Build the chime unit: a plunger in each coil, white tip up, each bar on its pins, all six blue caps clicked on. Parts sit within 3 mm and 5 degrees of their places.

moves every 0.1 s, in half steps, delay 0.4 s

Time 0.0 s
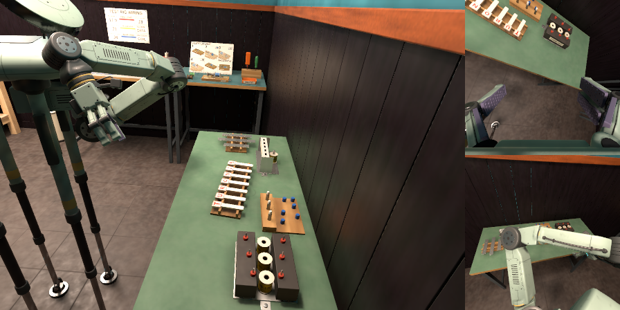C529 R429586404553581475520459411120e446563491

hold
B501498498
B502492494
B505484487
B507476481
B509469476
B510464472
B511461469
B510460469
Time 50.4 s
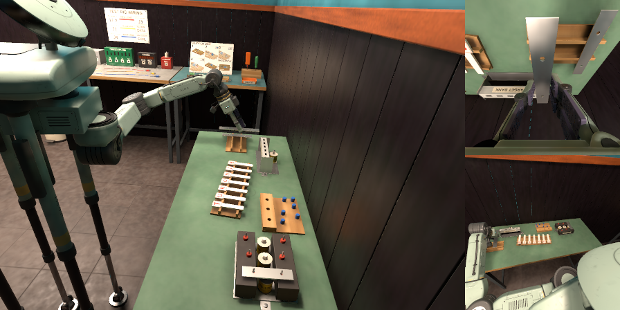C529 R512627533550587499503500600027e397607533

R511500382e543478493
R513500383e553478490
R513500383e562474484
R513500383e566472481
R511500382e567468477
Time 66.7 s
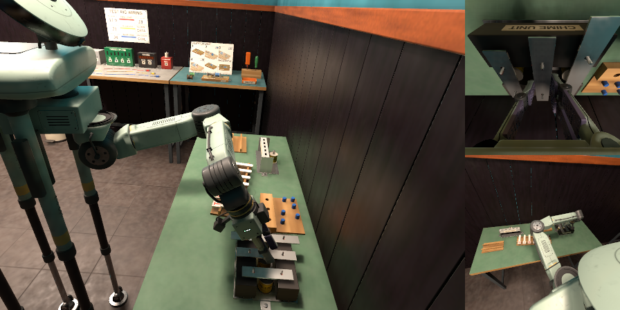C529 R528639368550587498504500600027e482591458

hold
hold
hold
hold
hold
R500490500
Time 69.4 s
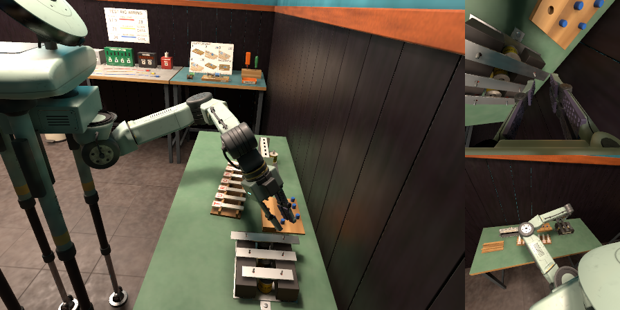C529 R538627385552584487576461552027e475586477

R514500520521534492500
R512500519521532494500e491492513
R512500519521532494500
R512500519521532492500
R512500519521532492500
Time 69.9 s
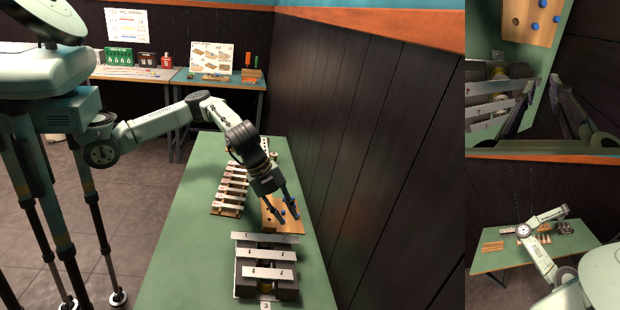C529 R541627390554583485584449518024e473586482

R512500519523532494500
R512500519523532494500
R512500519523532494500
R512500519523532494500e491490509
R512500519523532494500
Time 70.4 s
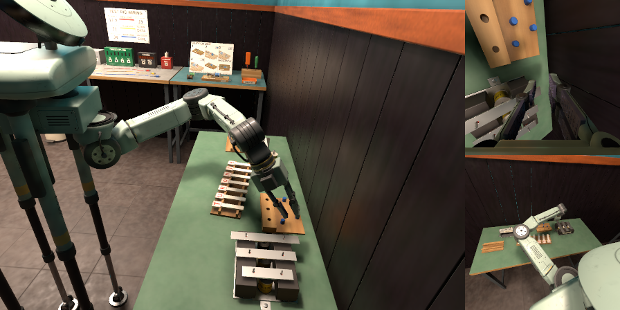C529 R544627395554582485581444483023e471586485

R512498519521532494500
R512500521521534496500
R512502521523534496500
R512502519523532494500
R514502520521532494500
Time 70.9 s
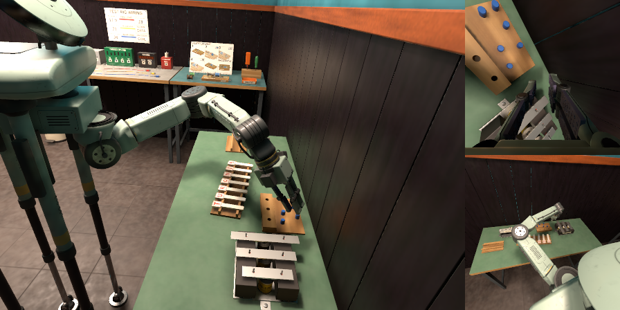C529 R548627400554583486568447449023e469584486

R514502522521532496500e495498508
R514504522521534496500e495496506
R512504521521534496500
R514506522521534496500
R514506522521534496500
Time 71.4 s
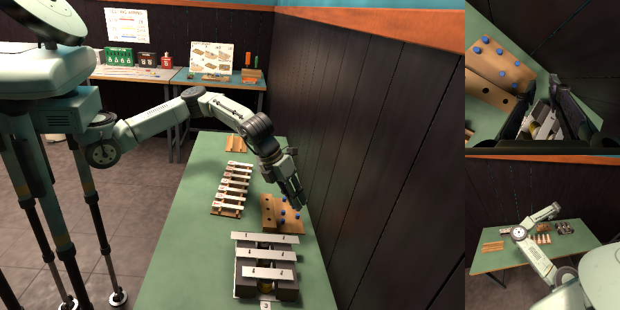C529 R551627405553583486547457423023e468585489

R514510522521534496500
R514512522519536496500
R514514522518536498500
R514518522518536498500e497508508
R512524519519534496500
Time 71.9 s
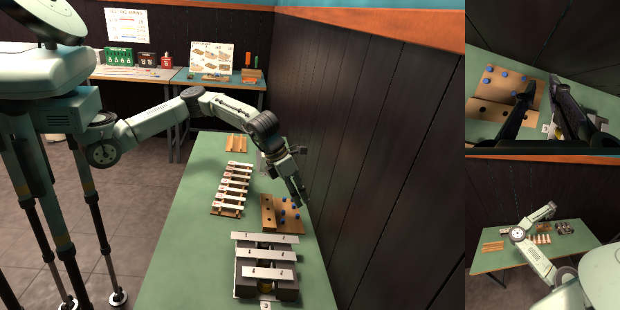C529 R554629411552585486519473406023e467586491

R510528517517534494500
R507532513515532496500
R503532508513528495500
R502530504511520495500
R502528500
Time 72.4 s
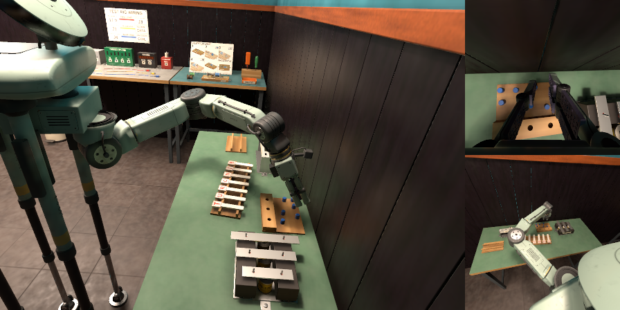C529 R558633417549586484487489401023e467589493

R500520500
R500510500
Re498492500
hold
hold
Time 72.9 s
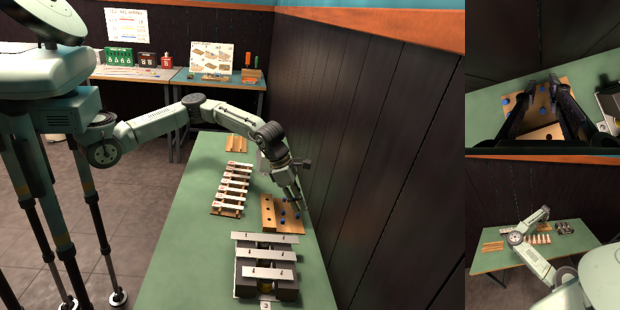C529 R559641419549586483466500406023e467594495

hold
R500512500
R500522500
R500530500
R498528500
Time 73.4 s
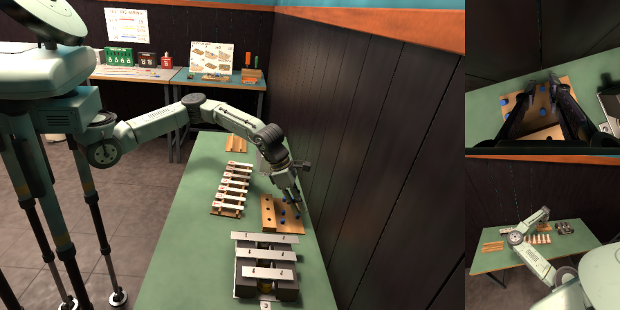C529 R559642419549586483467500406023e467593495

R498520500
R500510500
hold
hold
R500498500500500500477
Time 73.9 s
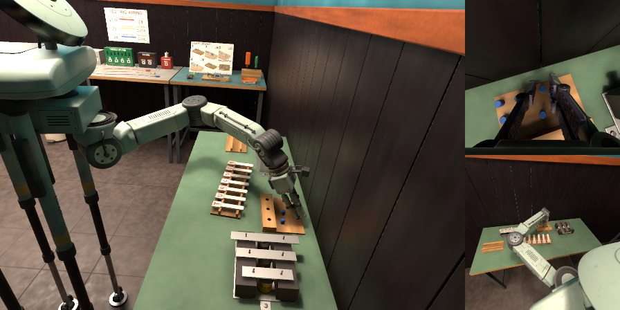C529 R559648419549586483467500406023e467596495

hold
hold
hold
hold
hold
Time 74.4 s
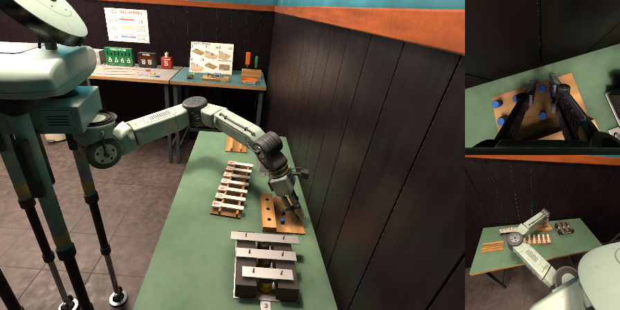C529 R559649419549586483467500406022e467597495

hold
hold
R500482500
R500462498
R499440494e499468490
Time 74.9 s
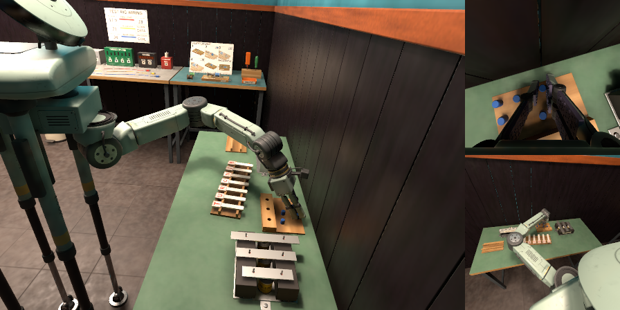C529 R559649419549586483467500406013e467597495

R495432487e499460486
R489428475e502460480
R484438462e505466476
R480454444e509472469
R475470433e514476463
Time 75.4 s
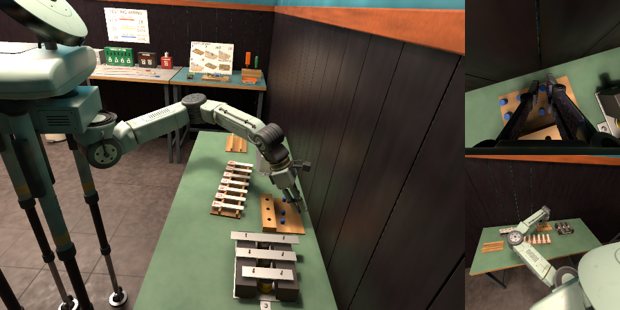C529 R559640418549585483467500406013e467594495

R467484418e519480456
R462492405e522480448
R461498397e528500443
R457498393e535514431
R456498389e532510425
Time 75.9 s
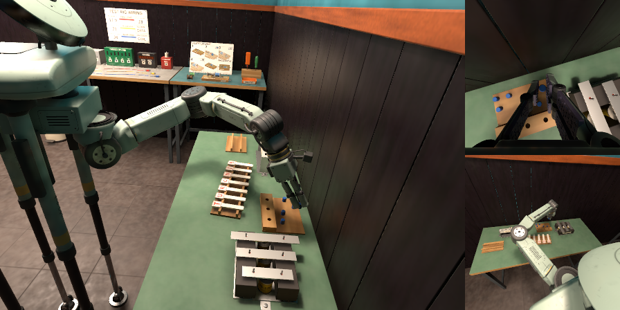C529 R553627405549586483467500406013e469585488

R457498391e524494422
R457498391e519488418
R460500401e514490421
R469504418e511498431
R476510439e508502449
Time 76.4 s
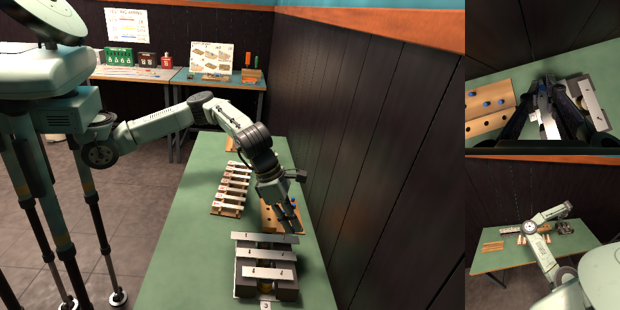C529 R543626377549586483467500406013e476585472

R487516466
R493518487
R498514498
hold
hold
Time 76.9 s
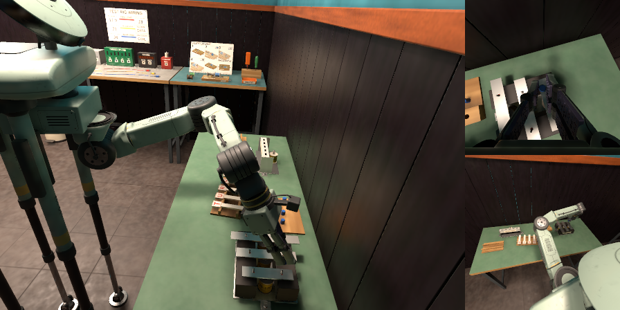C529 R534627355549586483467500406013e480583453

hold
R500506500
R500512500
R500516500
R500516500
R500518500
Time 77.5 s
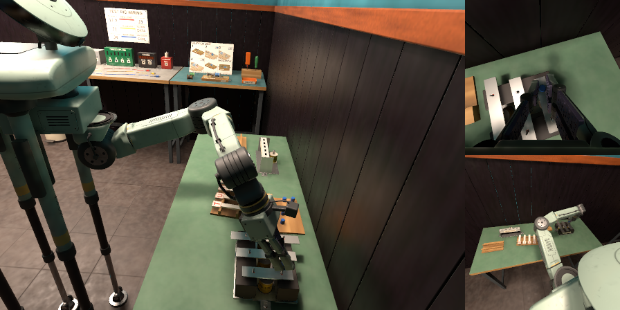C529 R534630354549585483467500406013e480584452

R500520500
R500526500
R500530500
R500532500
R500530500
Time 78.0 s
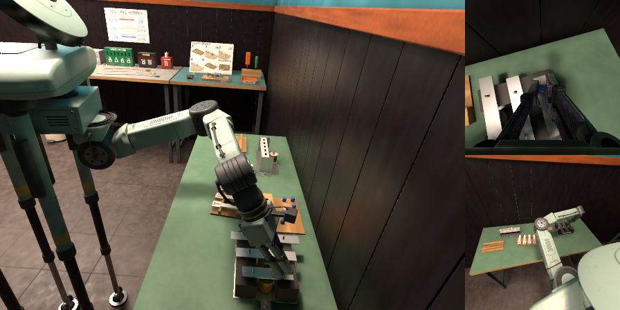C529 R534634354549585483467500406013e481586452

hold
hold
R500512500e500498496
R500498500e498492496
R500496500e498492496
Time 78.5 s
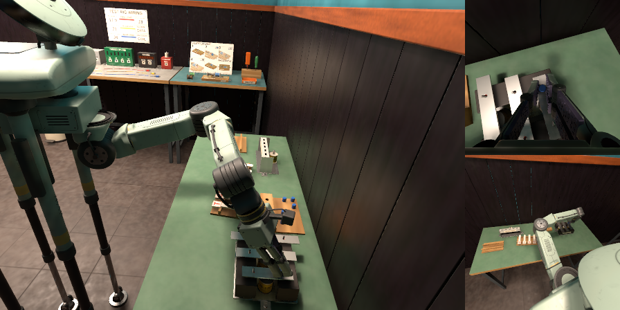C529 R534635354551584482467500406013e482588453

hold
hold
R500496500500500500510
hold
hold
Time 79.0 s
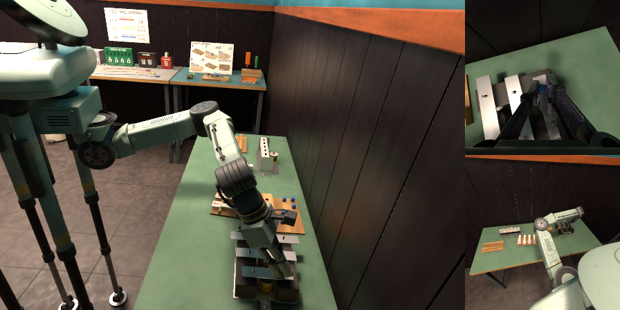C529 R534635354549586483467500406013e481587452

R500500500
R500492500
R500478500
R503470510
R509470529
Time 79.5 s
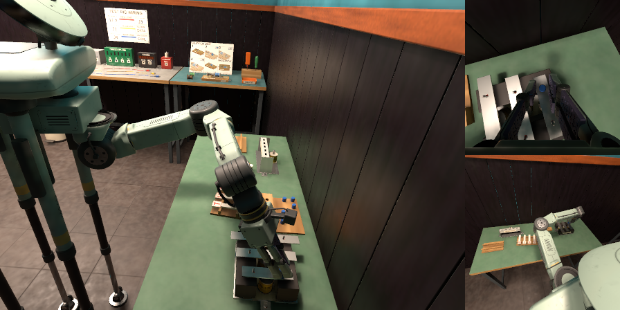C529 R534635354549585483467500406023e481586452

R518476556498500500500
R527484583494500497500e483496581
R534492600493498493500
R535496604493498491500
R533500602495498491500
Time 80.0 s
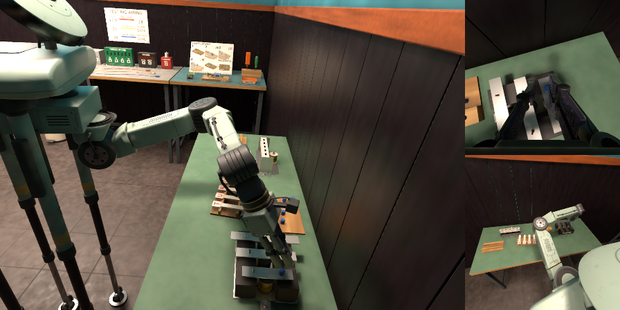C529 R535629358549585483467500406023e480584454

R537502607499496492500e467506581
R535500606505494492500
R535500606509494495500
R535500606508494501500
R535502604507494507500e475502542
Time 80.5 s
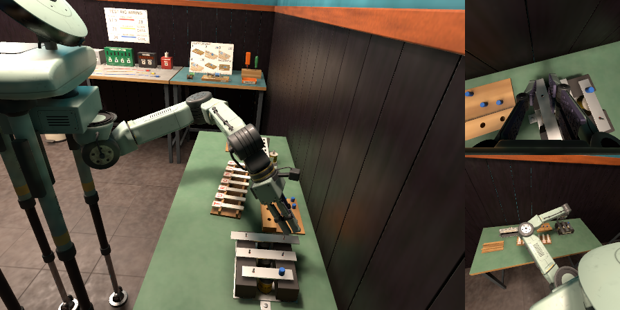C529 R544627384555581479468497405023e475586477

R532504600505496509500e476502538
R528510592503498508500e480512534
R526522581501498508500e485524531
R521534567499498508500e489526525
R515546548497498506500e492528521
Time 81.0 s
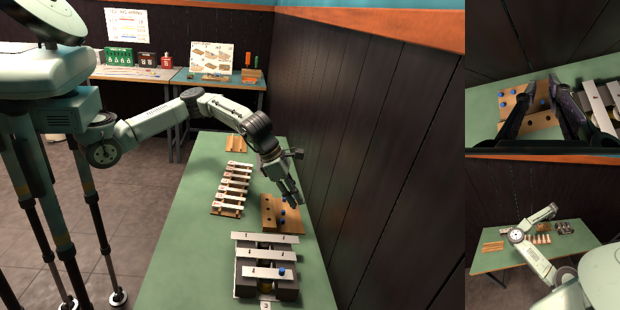C529 R553627412555582487473503404023e467587492

R511554531e494530517
R506552517500500502500e499528510
R501538506e499518506
R500520500e500508502
hold
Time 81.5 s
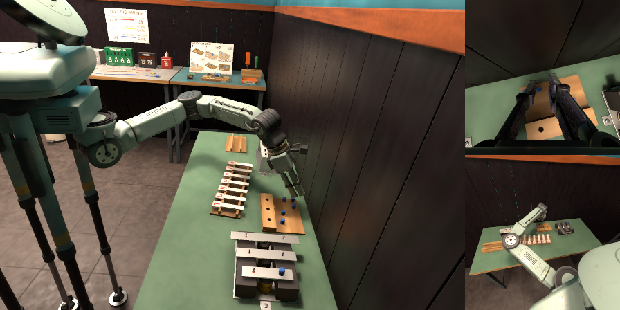C529 R558635430550585486474500404023e463593500

R500502500
hold
hold
R500510500
R500522500
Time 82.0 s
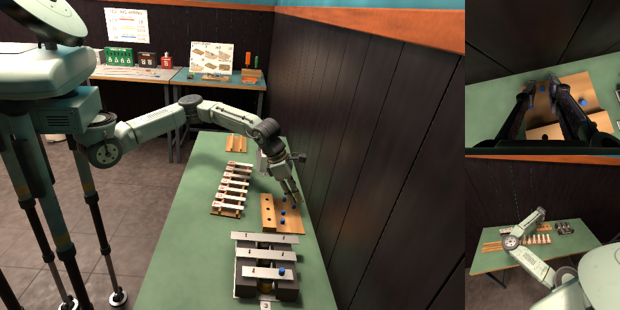C529 R558642431550586487474500404023e463597501

R500530500
R500528500
R500520500
R500510500
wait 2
R500500500500500500477
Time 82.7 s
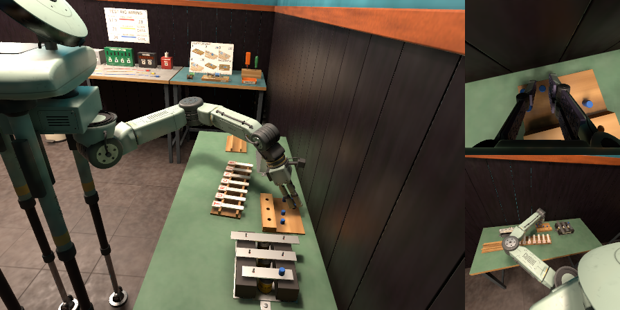C529 R558647431550586487474500404023e463600502

hold
hold
hold
hold
hold
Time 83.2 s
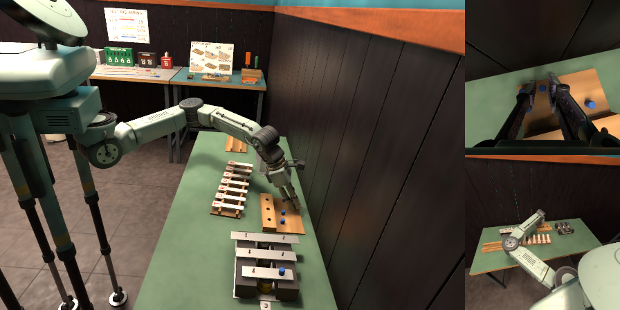C529 R558649431550586487474500404020e463600502

hold
hold
R500484500
R500464500
R498442496e499468494
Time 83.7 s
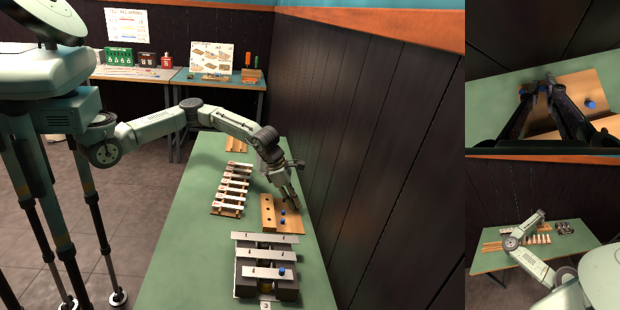C529 R558649431550586487474500404013e463600502

R495430489e499460490
R491430475e504460482
R488440463e509466477
R483456448e511470473
R479468437e515476469
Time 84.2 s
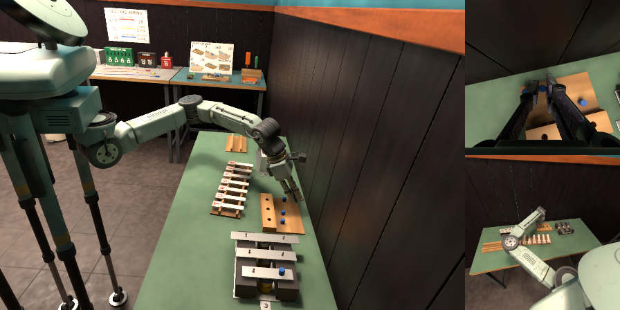C529 R558640431550586486474500404013e463597501

R472482419e520478462
R468490404e525480452
R463496393e528482445
R463498393e529484439
R462498389e530484431
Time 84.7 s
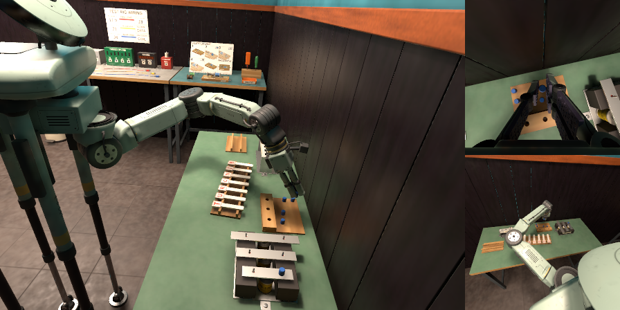C529 R554627418550586487474500404013e465588495

R461498391e528486429
R463498395e526490426
R465500398e532516425
R471504416e529526435
R480510440e517514454
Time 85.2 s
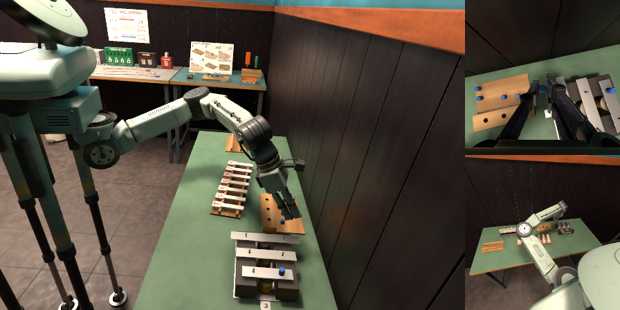C529 R544626390550586487474500404013e472584480

R489514467
R495518487
R498514498
hold
hold
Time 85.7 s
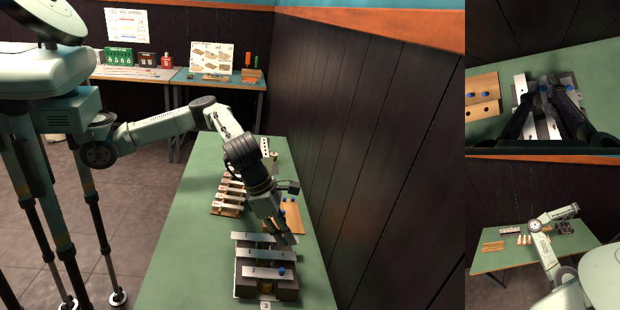C529 R537627369550586487474500403013e479585463

R500506502
R502512502
R502516500
R500516498
R498518498
R498520500
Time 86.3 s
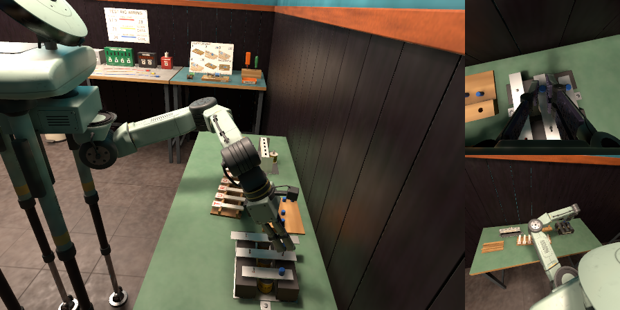C529 R537630368550586487474500404013e480587462

R500526500
R500530500
R500532500
hold
R500528500
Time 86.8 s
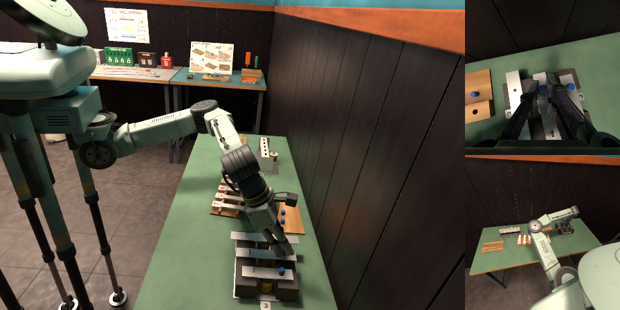C529 R537635368550586487474500404013e480589462

hold
R500526500
R500512500
R500498500
R500496500
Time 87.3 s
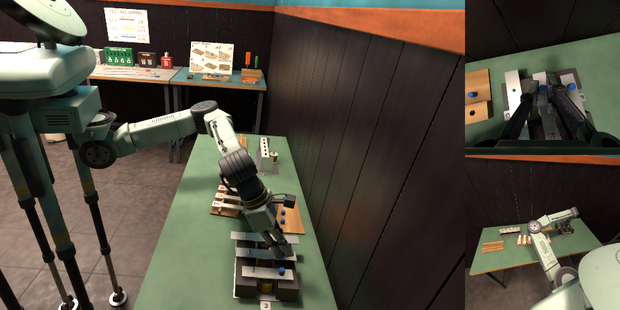C529 R537635368552585486474500403013e481590463

hold
hold
R500496500500500500510
hold
hold
hold
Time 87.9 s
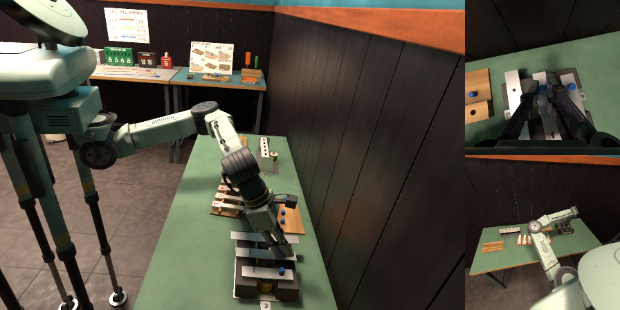C529 R537635368550586487474500404013e481590462

hold
hold
R500492500e496486500
R500478500e496484498
R501468510e493482505
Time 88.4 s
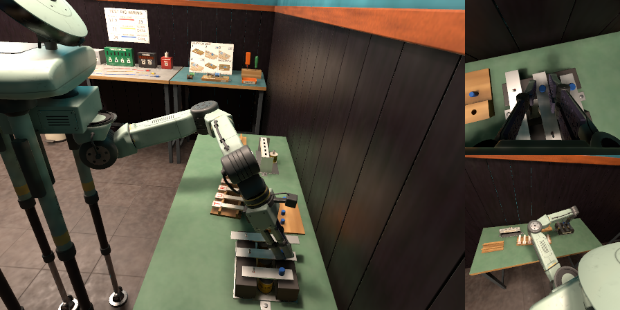C529 R537635368550586486474500404023e481590462

R505470529
R512476558498498498500
R519484588494496497500
R523492605492494495500
R524498611494492495500e464508591
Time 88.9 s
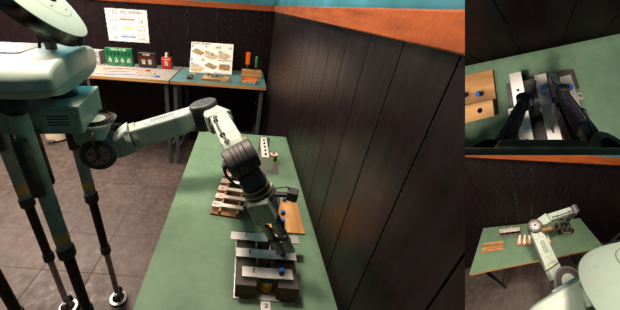C529 R537630369550586487474500404023e480587463

R522502611498490496500e461504580
R521502609502490498500e463500566
R520506599506490503500
R519512586506492505500
R515522570504494504500
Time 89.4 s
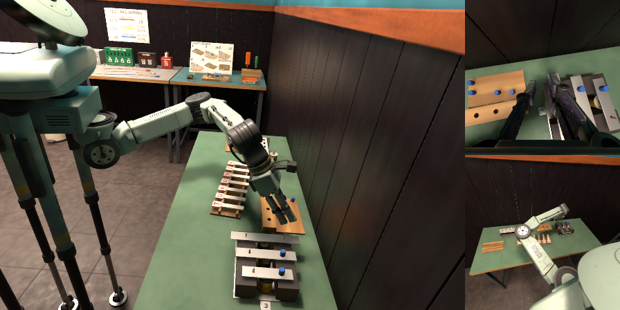C529 R542627394553583485478497402023e473588482

R512534562504494504500
R507542545502494504500
R505550529e495518513
R502548514502498502500
R501538506
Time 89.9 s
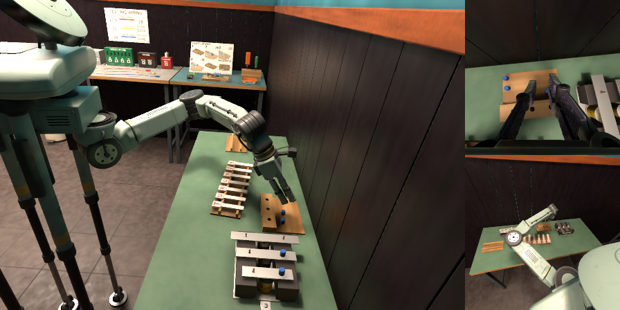C529 R546631417552585492485499401023e465590496

R502522502
R500510500
hold
hold
hold
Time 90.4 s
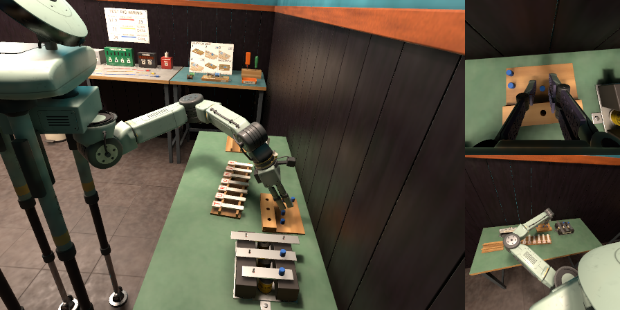C529 R547642422551586494488500401023e464595499

R500510500
R502522500
R502530500
R500528500
R498520500
R500510500
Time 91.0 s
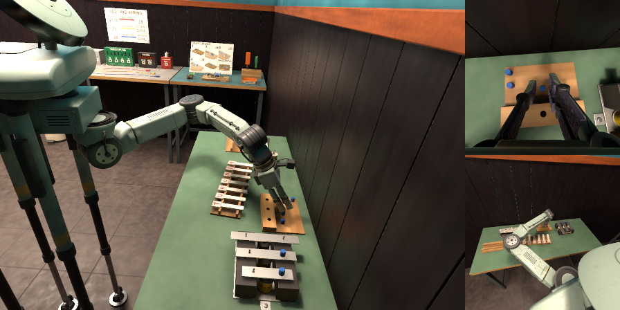C529 R547644422551586494488500401023e464596499

hold
hold
R500500500500500500477
hold
hold
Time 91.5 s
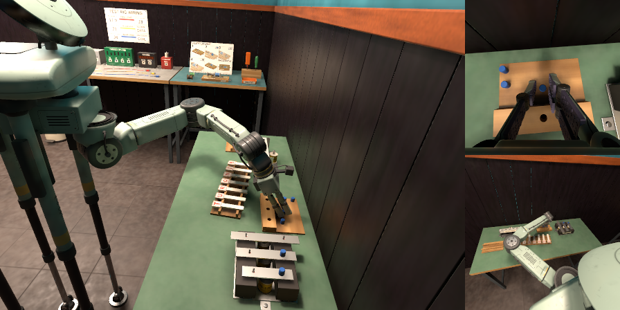C529 R548649422551586494488500401023e464600500

hold
hold
hold
hold
hold
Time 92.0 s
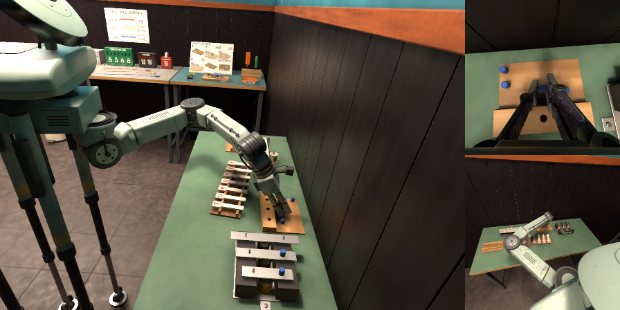C529 R548649422551586494488500401013e464600500

R500484500
R500466498e496478500
R498448496e496468496
R497440492
R498438484
